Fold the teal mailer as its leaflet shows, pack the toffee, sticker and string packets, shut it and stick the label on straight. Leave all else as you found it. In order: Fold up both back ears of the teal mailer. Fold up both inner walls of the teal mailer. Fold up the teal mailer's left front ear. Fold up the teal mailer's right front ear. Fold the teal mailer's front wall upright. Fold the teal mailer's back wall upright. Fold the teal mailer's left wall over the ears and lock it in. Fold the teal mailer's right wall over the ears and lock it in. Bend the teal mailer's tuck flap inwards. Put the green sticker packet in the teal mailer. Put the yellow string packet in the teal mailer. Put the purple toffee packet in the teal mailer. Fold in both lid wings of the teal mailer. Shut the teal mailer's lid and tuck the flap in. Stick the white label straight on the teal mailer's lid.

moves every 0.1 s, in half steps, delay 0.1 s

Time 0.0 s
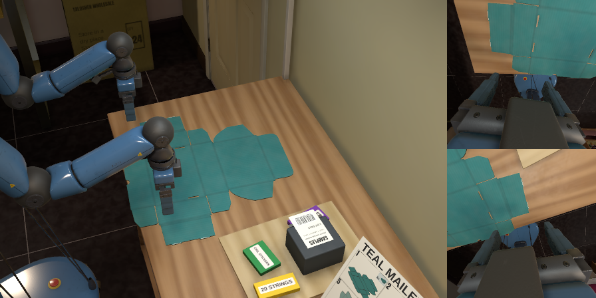C543 R453791512500600500515500401094e380751487 L420791605500600500515500401094e346758586

hold
B502502504
B508506515
B516511529
B523517542
B527521550
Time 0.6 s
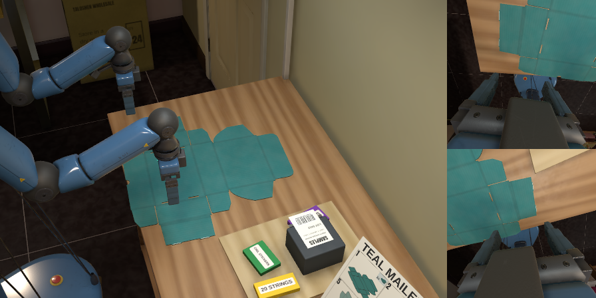C543 R458791528500600500523500403094e388751497 L417790617501600501523500403094e346758593

B528522552
B527521551
B523518545
B518514535
B511508522
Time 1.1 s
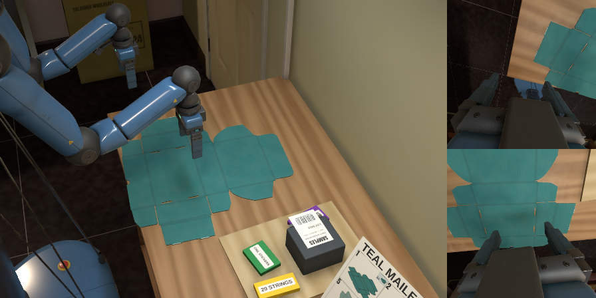C543 R468791568499600499540500408094e403751524 L412791649500600500540500408094e345758611

hold
hold
hold
hold
hold
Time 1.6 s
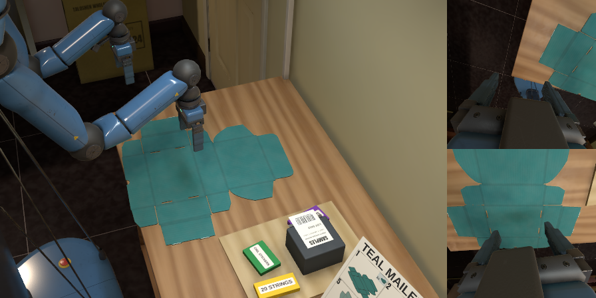C543 R468791569500600500541500409094e404751526 L410790650500600500541500409094e345758612

hold
R520508480505504490460 L548508483501504490460
R539514453510510483460 L596514459504508480460
R544514440510512481460 L613514449504510478460
R544514440510510479500 L614514447504508478500
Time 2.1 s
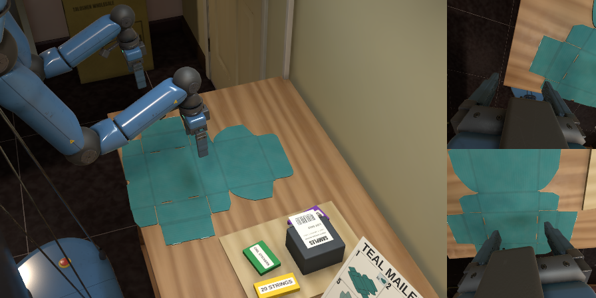C543 R474794563510599505536501407078e401754521 L427794644511599502536497407083e350757612

R544514444510510479467 L613514449504508476463
R543514448510510479500 L611516452502510474500
R541514450510510479500 L611516454502510474500
R541512448510510479500 L613514453504510476500
R544512444510510479500 L613512451504508476500
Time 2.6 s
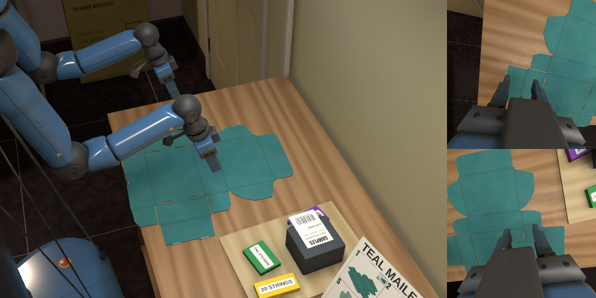C543 R486798547530594513527504404045e395757512 L458798630532595503527494404046e362753610

R541514448510510481500 L605510454502508478500
R523508468505506488500 L565506470501506486500
R507500491
R500498500500502498500
L498498504500500498500
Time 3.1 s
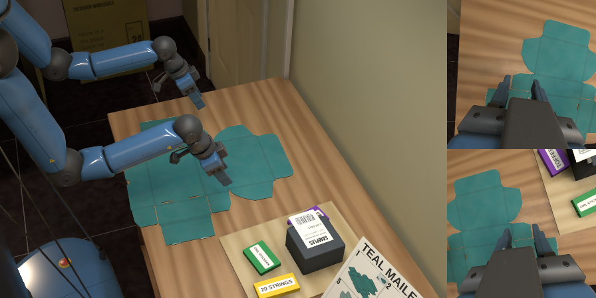C543 R492800540540591516523507403045e393757510 L473800623542591503523493403046e369750609

hold
hold
hold
L500500496
R500500498 L500500496
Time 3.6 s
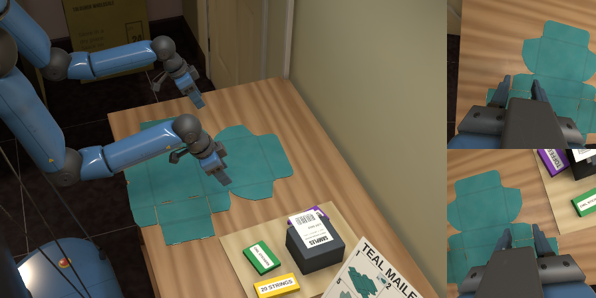C543 R492800540540590515522507403045e392757510 L473800623542591503523493403046e369750609

hold
hold
hold
hold
R500504500 L500504500
R498516500e500516500 L500516500e500516500
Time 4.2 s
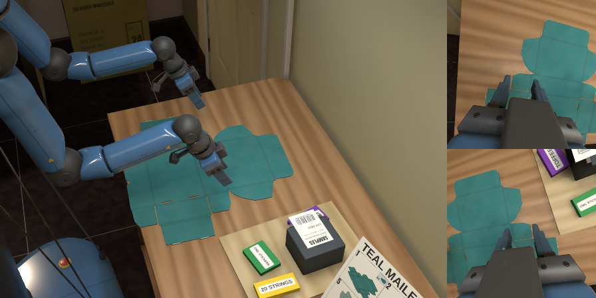C543 R492800540540590515523507403045e393757510 L473800623542591503523493403046e369750609

R498532500e500534500 L500530500e500534500
R500544500e500542500 L500544500e500542500
R500550500e500540500 L500550500e500542500
R500546500e498540500 L500546500e498540500
R500540500e500540500 L500538500e500540500
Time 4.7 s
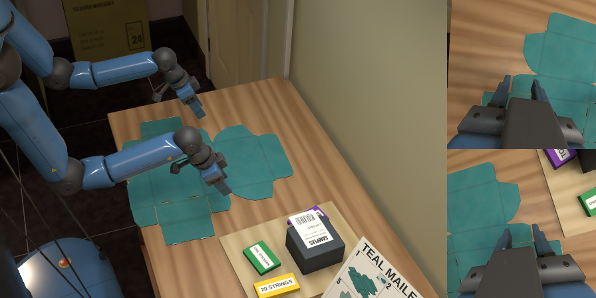C543 R492812540540591515523507403045e392768510 L473812623542591503523493403046e369761609

R500536500e500540500 L500536500e500540500
R498534500e500540500 L498534500e500540500
R500522500e502536500 L498524500e500538500
R500508500
hold
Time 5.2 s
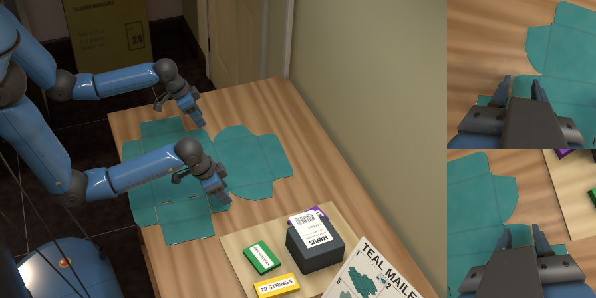C543 R492819540540590515523507403045e392777510 L473820623542591503523493403046e369770609

hold
hold
hold
R498518500 L500518500
R498536498500498500500 L498536498
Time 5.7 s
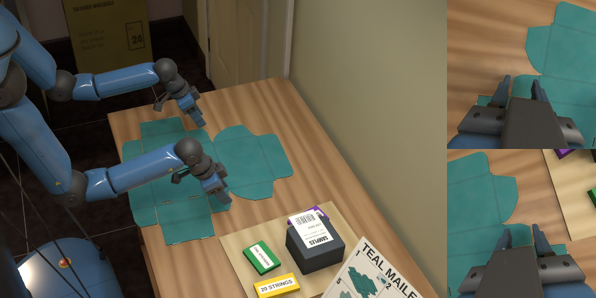C543 R492821540540590515522507403045e392777510 L473821623542591503523493403046e369770609

R498542498 L496540498
R498538498 L496538498
R496532502 L498532496
R498522504 L500522496
R500510502 L500512498
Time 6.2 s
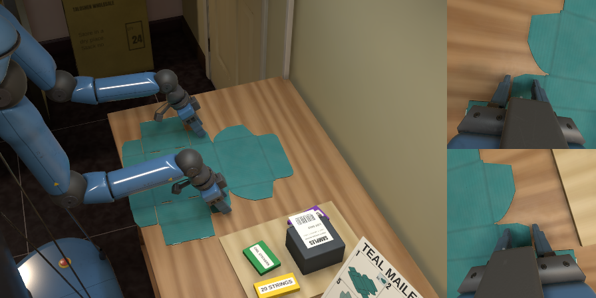C543 R491830540540590516523507403045e391777509 L472830622542590503523493403046e368770608

hold
R500506500
hold
R500506502
R499504506 L501506494
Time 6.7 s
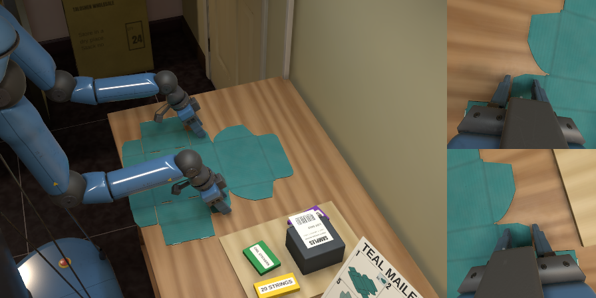C543 R491830540540590515523506403046e391777509 L472830622543590504523494403046e368770608

R497502510 L503504490
R497502514 L503504486
R499500512 L504502484
R499488510 L503490486
R499474512 L503474486
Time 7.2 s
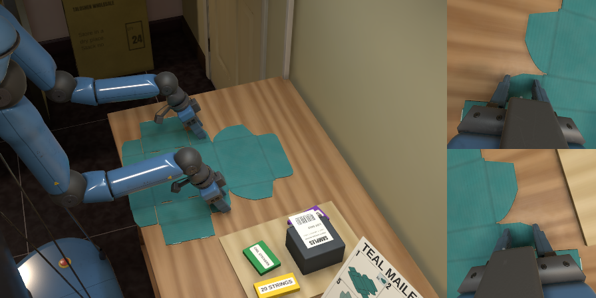C543 R491829541540591515523505403048e391777510 L472829621542591505523494403048e369770608

R496462516 L506462482
R494454524 L504456476
R491454533510500503500 L507456467490500497500
R490460539518500504500 L510460459482500496500
R490472545525498506500 L511470453474502496500
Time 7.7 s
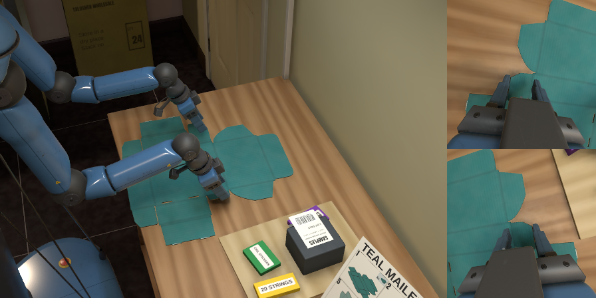C543 R490817546540590518523510403047e392777511 L474817616544590501524490403048e369770607

R489484549531498509500 L513484449469502493500
R487498555533498511500 L513500445467500493500
R486514557531498511500 L514514441468500495500
R486532557527500511500 L514534443472502497500
R487548553521500510500 L513550447476502500500
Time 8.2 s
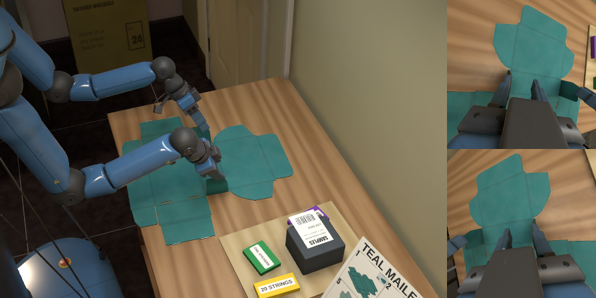C543 R487810560536583541523535409043e392777511 L477810602551584480521465409044e369769607

R490562545515500511500 L510564457482502502500
R496562538511500509500 L513562465486500503500
R499532530512500503500 L513530473488500499500
R490524517510498501500 L500524480490500497500
R491518509510498501500 L495518487490500495500
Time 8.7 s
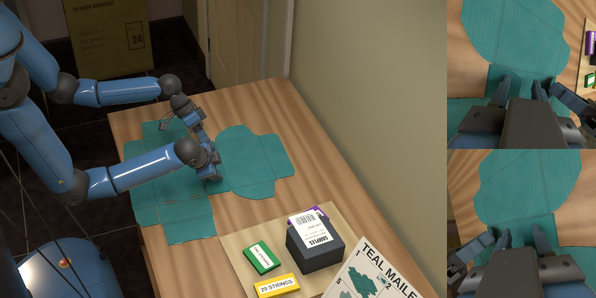C543 R485823569531580550521546414046e391777511 L480823593551581469521454414046e370770606

R495516506510500503500 L497516494490500497500
R500514502 L502514498
R502504500500500500500 L502506502
R503468486492500499500 L499470514506500503500
R507428471486500499500 L493430529514500503500
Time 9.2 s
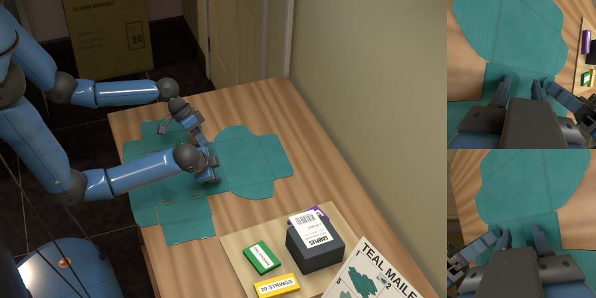C543 R484822568531580552521548415045e391777511 L479822594551579467521452415046e369770606

R507414450484500496500 L483412547518500504500
R501424432484500494500 L468422561518500504500
R490452415484500496500 L451452572516500504500
R481482402482500496500 L438484578516500506500
R474508399482500496500 L430508580518500506500
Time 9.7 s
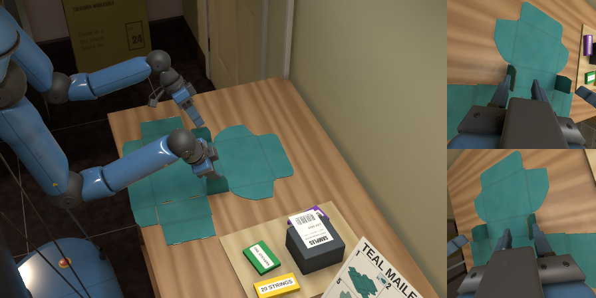C543 R483806548534585539522533408045e388778508 L469807611548585480522466409046e363772609

R467522400482500496500 L424522575518500504500
R465526400482500496500 L423526573518500504500
R463528400482502496500 L423528573518500504500
R465536404482502496500 L425534569518500506500
R468546413482500496500 L432546562516500506500
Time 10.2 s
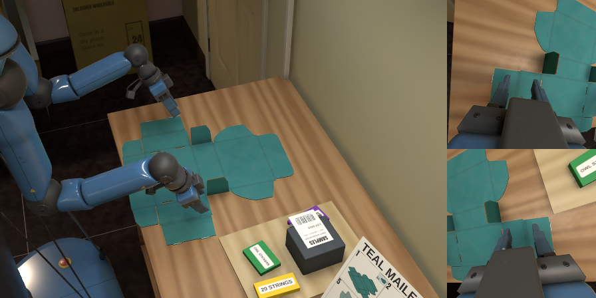C543 R474814521537589525523518404045e374779504 L448814631545589494522482404046e347777609

R474568437484500496500 L450568541516500504500
R479586464484500496500 L468584521516500504500
R489566487488500497500 L485564505512500503500
R496532502 L496532498
R499510508 L501512492500498500500
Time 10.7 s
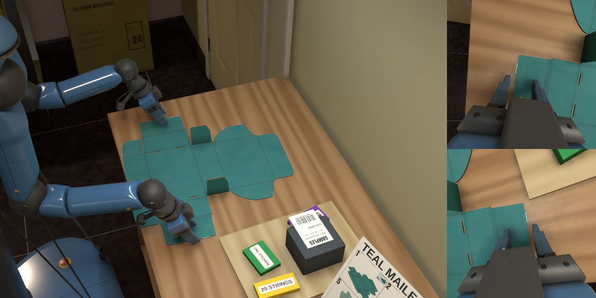C543 R469830512540590516524507403045e366779504 L440830637543590504522493403046e340778607

R497502510 L503504490
R497502512 L503504486
R499498512 L504502484
R499486510 L503490486
R499472506 L503474490
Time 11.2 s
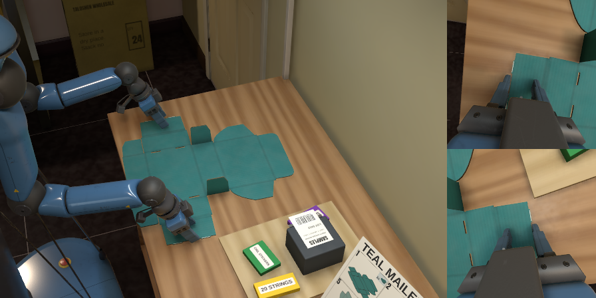C543 R469829515540590515523506403046e366779504 L440829634543590504523494403047e340779606

R497462510 L503460488
R494456518502500500500 L504454480
R491454527508500503500 L507454471492500499500
R490458537516500504500 L510456463484502496500
R490466543524500506500 L512464455476502494500
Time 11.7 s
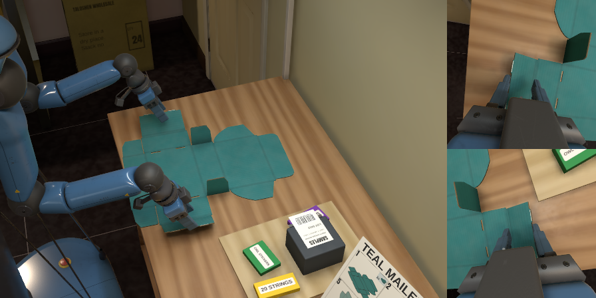C543 R467817519539590519523510403047e366779504 L441817630544590501523490403048e341778606

R489478549529498509500 L513478449469500493500
R487496555531498509500 L516496443467500493500
R486512559531500509500 L516512439468502495500
R486530559527500511500 L516530439470502497500
R489546555523498512500 L516546443474502499500
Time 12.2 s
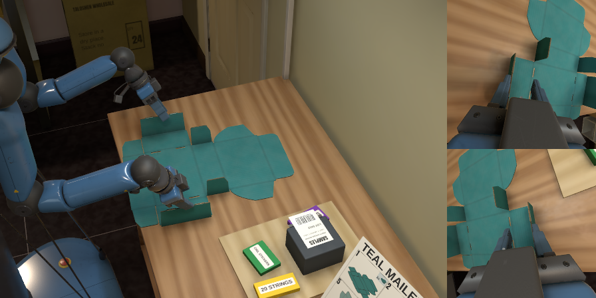C543 R464811532537584540522534409043e366779504 L444811616551584480521465409044e341778606

R489560547517498512500 L513562453480500502500
R492568537511500511500 L512570463485500505500
R501536530512500503500 L515534473488500499500
R494518516510500501500 L504516484492500497500
R494474495502500500500 L494476501502500498500
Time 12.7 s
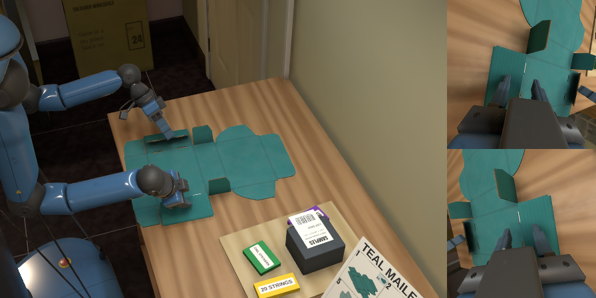C543 R463822542532581550521546413046e365779503 L448822607550581470521455413046e340779605

R500434478492500499500 L490436519512502501500
R505424464488500497500 L488426537516502504500
R498436460488500497500 L482436544516500506500
R469464487488500497500 L455460526518498506500
R436490522488500497500 L428482501518500504500
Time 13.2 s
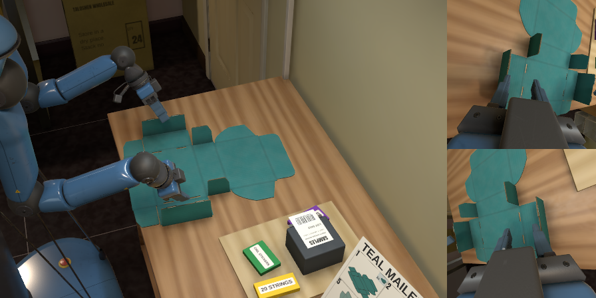C543 R460807535533584542522537409045e363779503 L441807615548586481522468408046e339779605

R420506536488500497500 L413496486518500504500
R420514538490500497500 L414506480518500504500
R428530539490500497500 L426524479518500506500
R438546536488500499500 L441544482518500506500
R445558533488498499500 L467566491518500504500
